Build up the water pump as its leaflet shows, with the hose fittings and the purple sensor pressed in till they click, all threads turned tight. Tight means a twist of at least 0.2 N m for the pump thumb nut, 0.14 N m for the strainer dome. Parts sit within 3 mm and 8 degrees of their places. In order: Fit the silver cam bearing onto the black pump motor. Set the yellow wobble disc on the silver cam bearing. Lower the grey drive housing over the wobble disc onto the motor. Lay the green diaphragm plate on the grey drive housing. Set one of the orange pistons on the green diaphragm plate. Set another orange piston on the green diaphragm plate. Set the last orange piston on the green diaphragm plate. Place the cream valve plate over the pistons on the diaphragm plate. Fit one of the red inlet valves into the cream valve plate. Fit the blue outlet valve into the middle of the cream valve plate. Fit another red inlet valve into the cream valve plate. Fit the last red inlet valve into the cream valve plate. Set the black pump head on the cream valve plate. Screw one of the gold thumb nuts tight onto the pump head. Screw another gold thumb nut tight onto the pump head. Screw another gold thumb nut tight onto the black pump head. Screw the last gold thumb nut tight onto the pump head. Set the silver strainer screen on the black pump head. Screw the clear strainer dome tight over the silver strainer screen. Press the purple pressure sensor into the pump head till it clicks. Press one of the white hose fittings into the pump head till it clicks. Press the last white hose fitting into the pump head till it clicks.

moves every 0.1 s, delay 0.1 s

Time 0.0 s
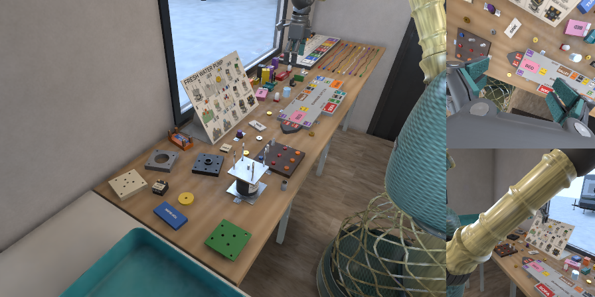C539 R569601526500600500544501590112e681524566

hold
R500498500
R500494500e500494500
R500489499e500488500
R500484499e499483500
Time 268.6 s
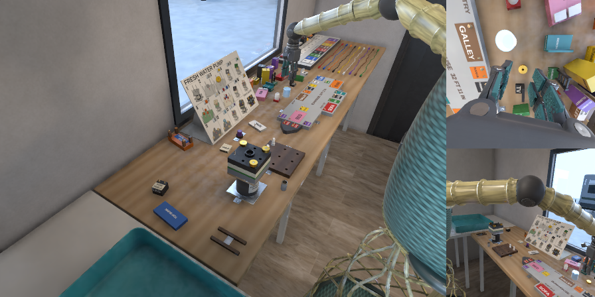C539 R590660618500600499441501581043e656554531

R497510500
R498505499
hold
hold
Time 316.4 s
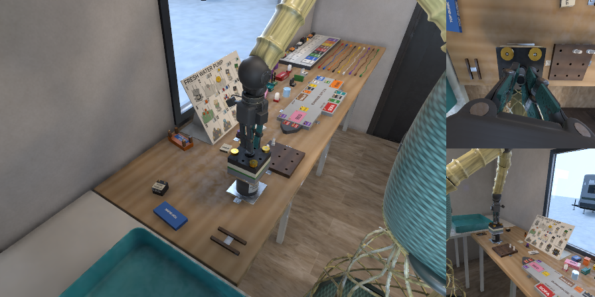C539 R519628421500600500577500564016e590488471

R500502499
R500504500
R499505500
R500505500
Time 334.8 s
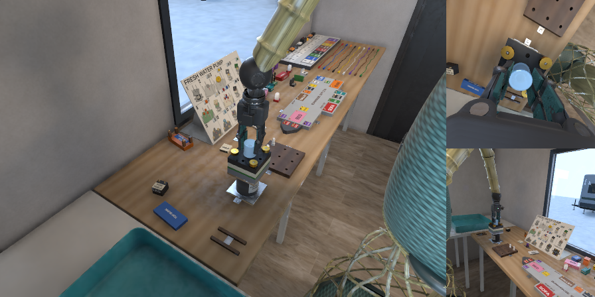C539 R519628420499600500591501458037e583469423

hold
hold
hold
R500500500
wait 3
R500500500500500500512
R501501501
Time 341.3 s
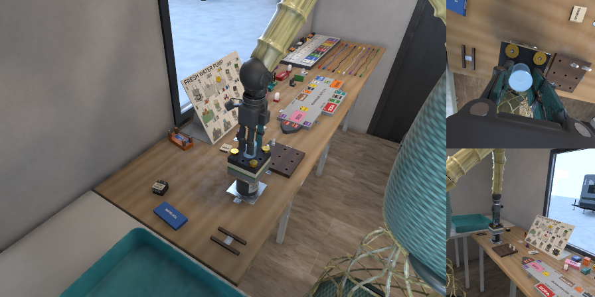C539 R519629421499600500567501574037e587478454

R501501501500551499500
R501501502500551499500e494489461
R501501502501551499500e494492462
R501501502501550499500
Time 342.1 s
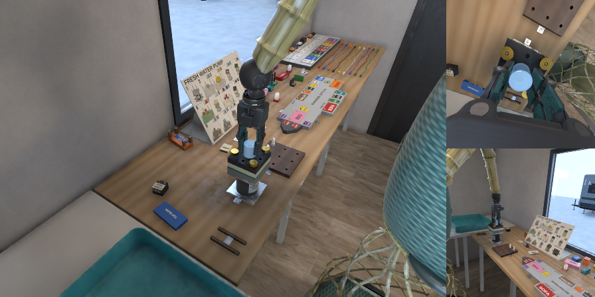C539 R519629420499600500590501456037e583470426

R500500501500500500500
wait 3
R500500500500500500500
hold
hold
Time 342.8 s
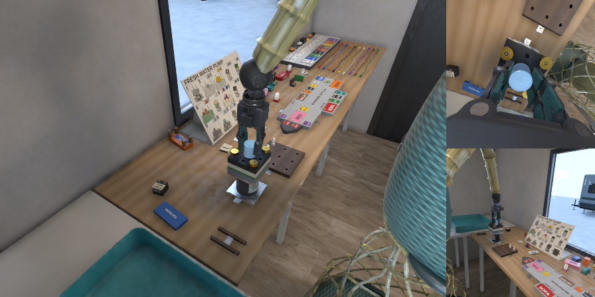C539 R519629420499600500589501455037e583470426

hold
R500500500500499500512
R500500501
R501501502500499499500
hold
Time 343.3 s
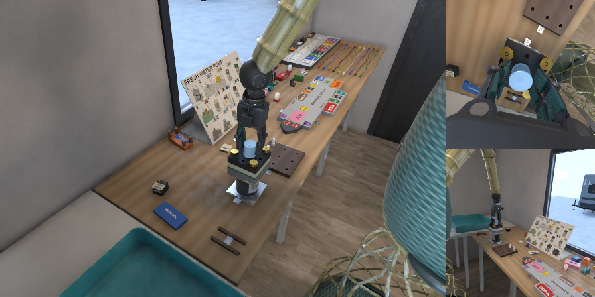C539 R519629421499600500590500455049e583470426

R500500500500497500500
R500499499500480500500
R501500499500460500500e504505529
R500500500500450500500
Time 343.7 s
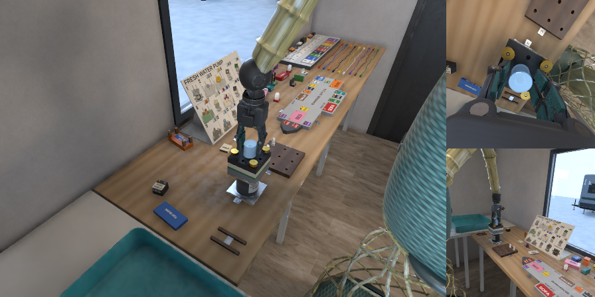C539 R519629421500600500595500468049e583471429

R500500501500449500500e506511540
R500500499500449500500
R500500499500449500500
R500500500500450500500e506518542
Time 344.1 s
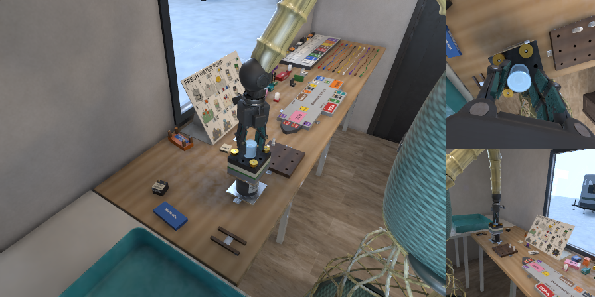C539 R519629421500600500590500544049e586475446

R500500500499450500500
R500500500499449500500
R500500499500449500500e505522536
R500499498500449500500
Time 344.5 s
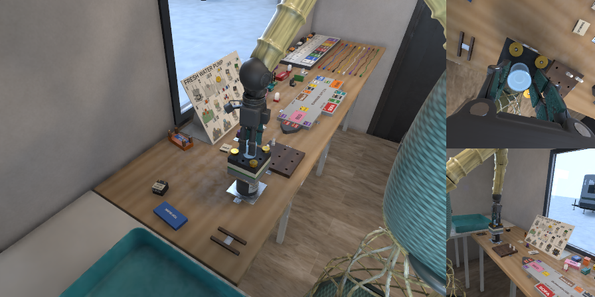C539 R519629421500600500533500594049e588483463

R499500499500449500500e505524531
R500500500500449500500
R500500500500450500500e504524527
R500500499500450500500
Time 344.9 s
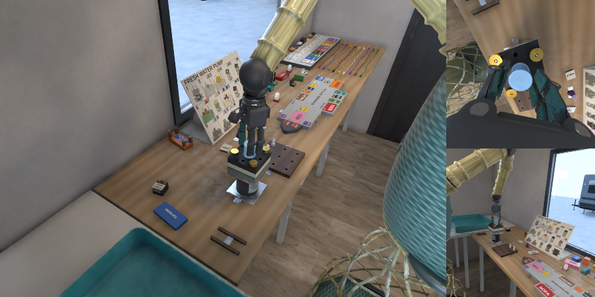C539 R519629421500600500456500590049e590493477

R500500499500452500500e503522521
R500500500500468500500
hold
hold
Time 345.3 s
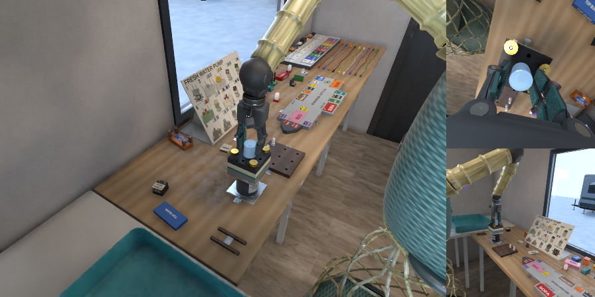C539 R519629421500600500410500544049e592502486

hold
R500500499500500500481
R500500500
hold
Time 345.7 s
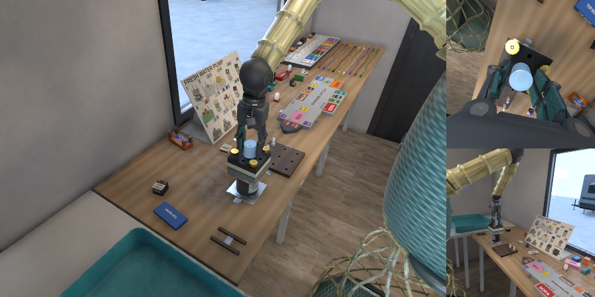C539 R519629421500600500410499543040e592502486

hold
R500500500500507500500
R500500500500522500500
R500500500500533500490e498487488
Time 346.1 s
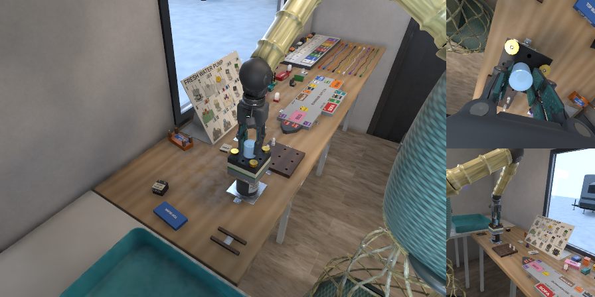C539 R519629421500600500412500547037e592502486

R500500500500536500500
R500500500500537500500
R500500500500537500500e498484483
R500500500500537500500
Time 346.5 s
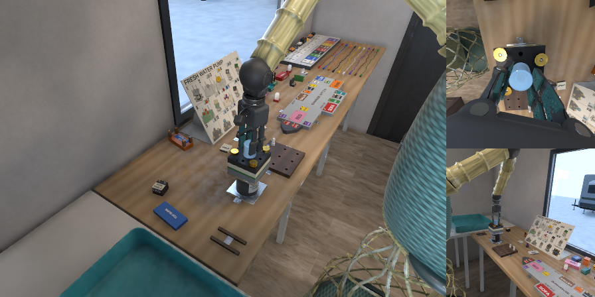C539 R519629421500600500448500585037e590495479

R500500501500536500500
R500500501500536500500e497484479
R500500501500537500500
R500500501500537500500e496484476
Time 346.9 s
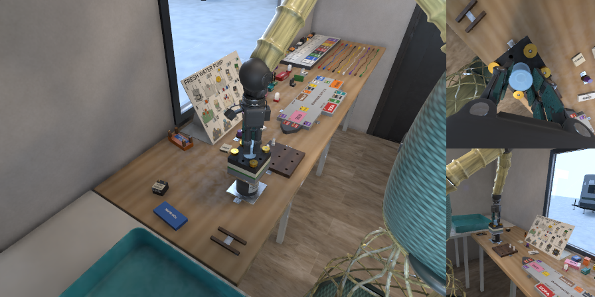C539 R519629421500600500501500600037e589488470

R500500501501536500500
R500500501501536500500e496486474
R500500502501536500500
R500500502501536500500
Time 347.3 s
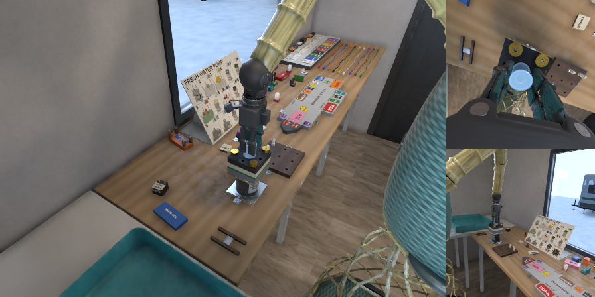C539 R519629420500600500555500584037e588481459

R500500502501537500500
R500500502501530500500e496490477
R500500502501515500500
hold
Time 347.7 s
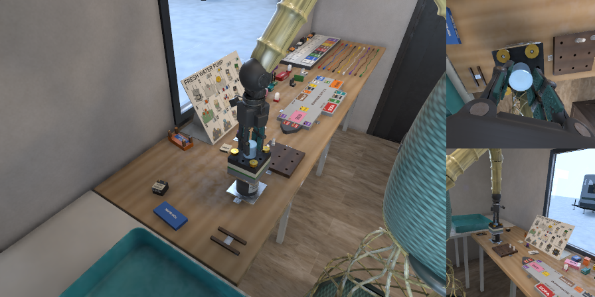C539 R519629420500600500590501544037e586476448

hold
R500500500500500500500
hold
hold
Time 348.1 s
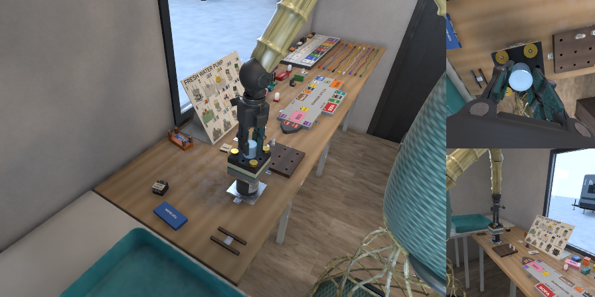C539 R519629420500600500590501544037e586476448

hold
R500500500500500500510
R500500501500501500500
R501500502
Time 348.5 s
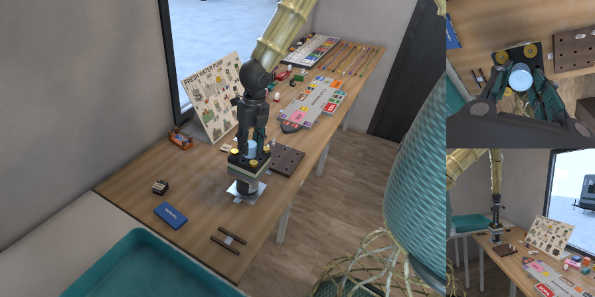C539 R519629421500600499590501544048e586476448

R501499501501501500500
hold
R500500499
hold
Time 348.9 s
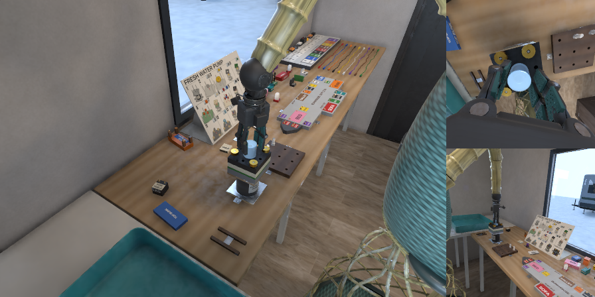C539 R519629421500600500590500543047e586475447

R500494500
R500485500
R500477502
R499474508e519492513
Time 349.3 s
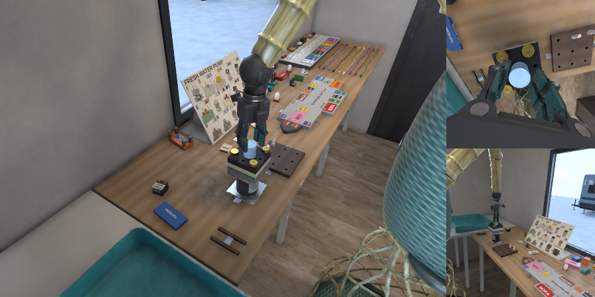C539 R519625421500600500590500543047e588474447

R498480524500495499500e520499527
R496490543499490499500e518508539
R495500555499483500500e517518549
R495507560500476500500e517526554
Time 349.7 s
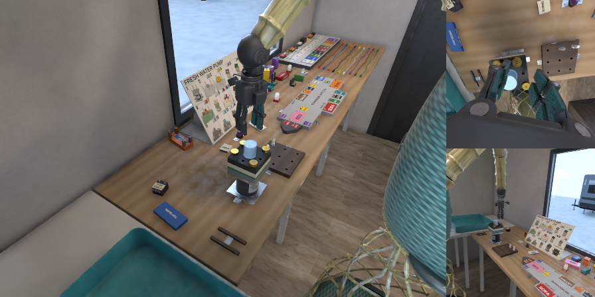C539 R518617435500600500585500553047e596473458

R496514560500472500500e515532553
R495520559500471500500e512535550
R495526557501471500500e509538545
R495530555501471501500
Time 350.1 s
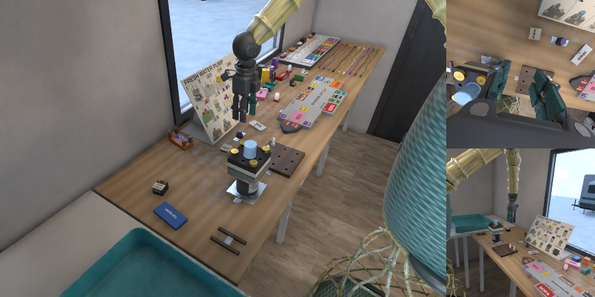C539 R516624461500600499556500583047e603487482

R495533553500471501500
R496534552500471500500
R496535548501472500500e505542530
R495535544501475501500
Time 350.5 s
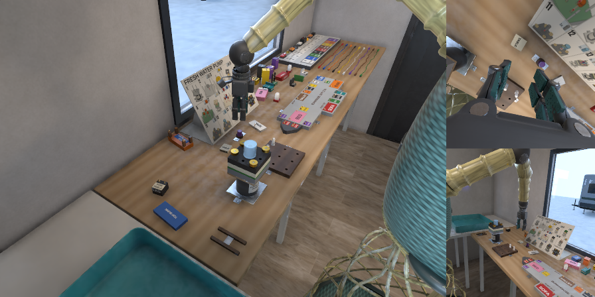C539 R514641488501600499510501600047e607510503

R496534536501481501500
R497533527501487501500
R497527516501493501500e496524508
R498520508501497501500e496516504
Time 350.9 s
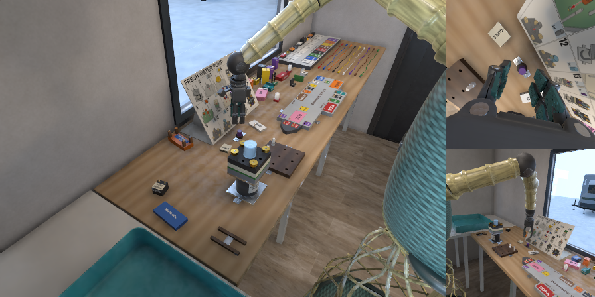C539 R512655501500600500488500599047e606524509

R499513502
R499506500
R500502499500500500500
R500501499
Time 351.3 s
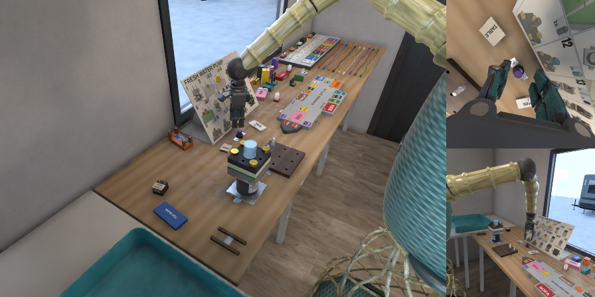C539 R512659502500600500488500599047e605526509

hold
hold
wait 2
R499506499500500500489
R499513498
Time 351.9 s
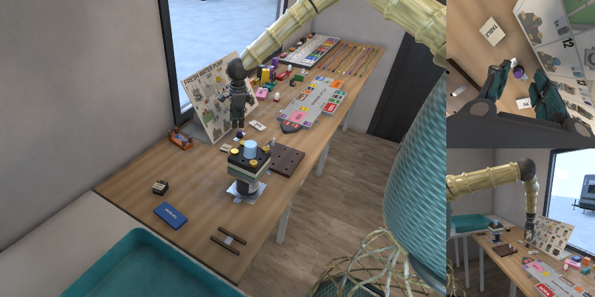C539 R512659502500600500488500599047e605527509

R499519498
R500520499
R500517499e496512502
R500512500
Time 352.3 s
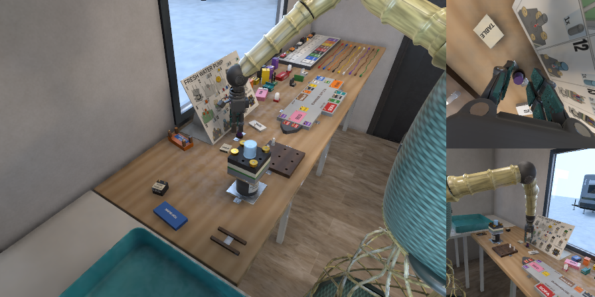C539 R512667501500600500488500599036e602531509

R500507500
R500504499
hold
hold
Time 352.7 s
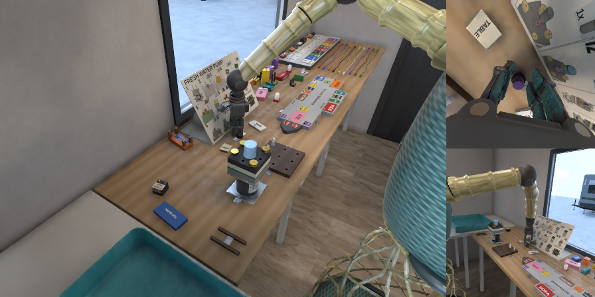C539 R512671501500600500488500599036e601533509

hold
hold
hold
R500500500500500500474
hold
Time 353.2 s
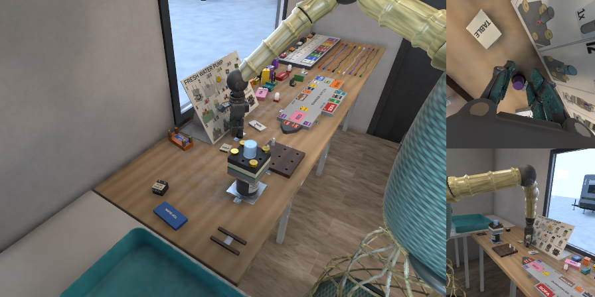C539 R512671501500600500488500599036e601533509

hold
hold
R500497499
R500492499
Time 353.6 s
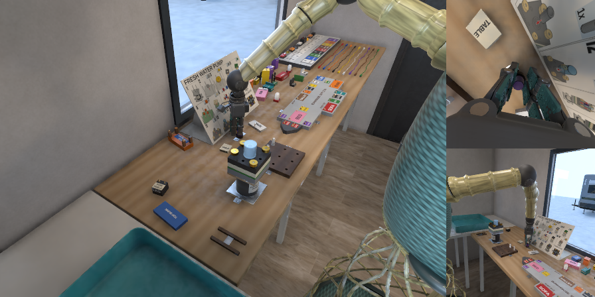C539 R512671501500600500488500599020e601534509

R500482499500499500500
R500472499
R500460495500494500500e514478500
R502450489500485500500e520475501
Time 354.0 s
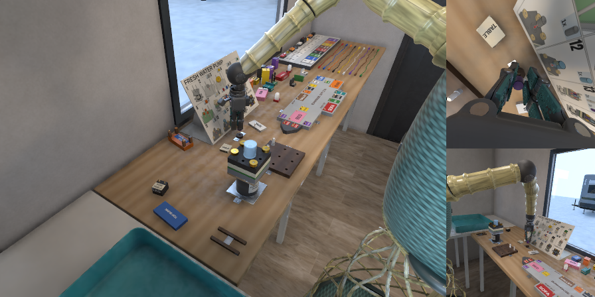C539 R512661501500600500486500599020e603528509

R504446480500474500500e522473500
R506449469500464499500e519476499
R508456461500458499500e516480498
R509462454499456499500e513484498
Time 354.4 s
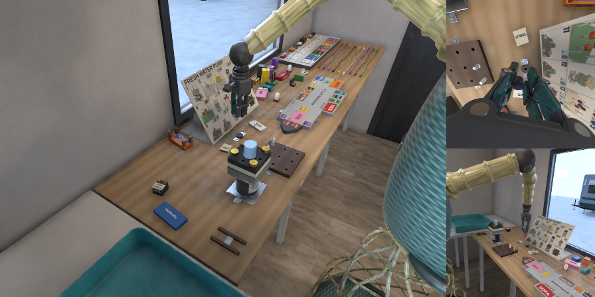C539 R514638490499600501444499583020e612517509

R510466450499455499500e509487498
R510467449500454499500e507489498
R510471448499454500500e504491497
R510474446499455500500e500493495
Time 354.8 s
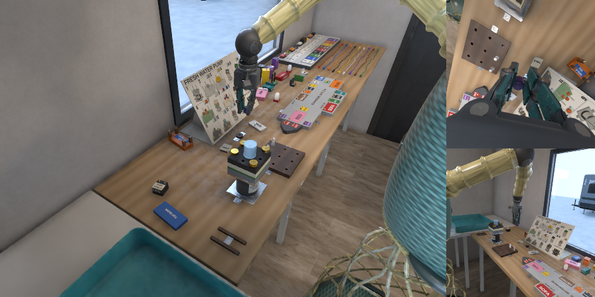C539 R519623468500600501404499528020e617510508

R511478444499455499500e495495495
R511483442499455499500e490497494
R511487442499456499500e486499493
R511493443499458500500e482502492
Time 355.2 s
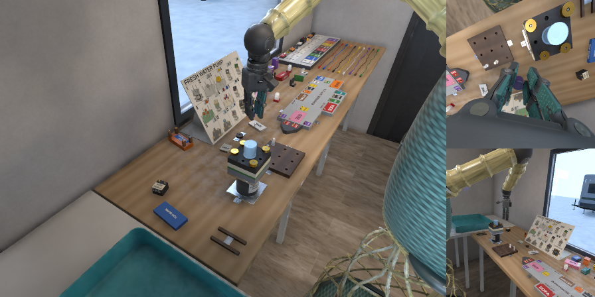C539 R524614444500600501408500461020e615507505

R510497446499464500500e479502490
R510500450499472500500e478501488
R509505456499482499500e477502487
R507512465500490499500e477504488
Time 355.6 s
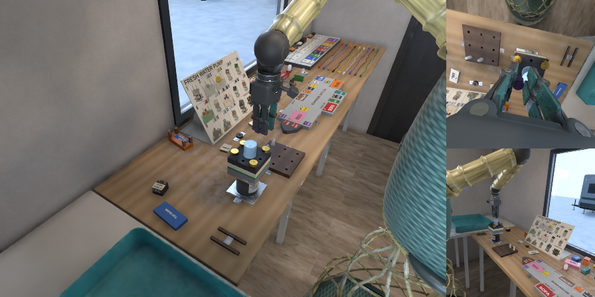C539 R529613419500600500440500420020e604506498

R504521478500495500500
R502529491
R501529498
R500522500e492513503
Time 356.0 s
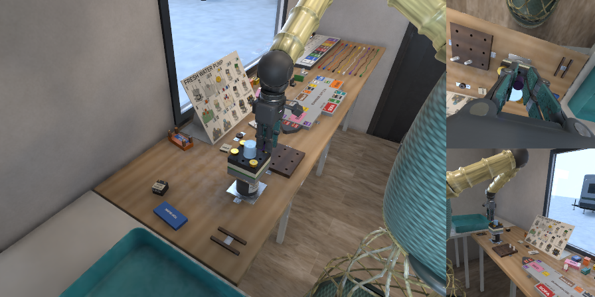C539 R530625413500600500443500418020e596510495

R500514500e495510503
R500507500
R500503499
hold
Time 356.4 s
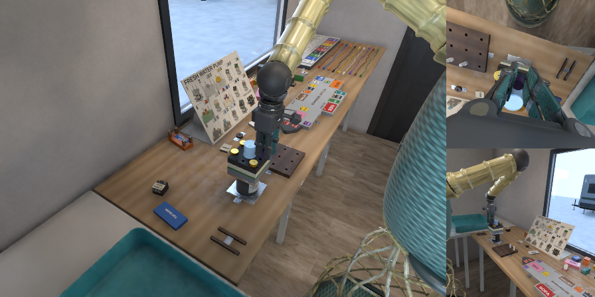C539 R530629413500600500443500418020e594513496

hold
hold
hold
hold
R500500500
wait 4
R500501500
R500502500
R500504500
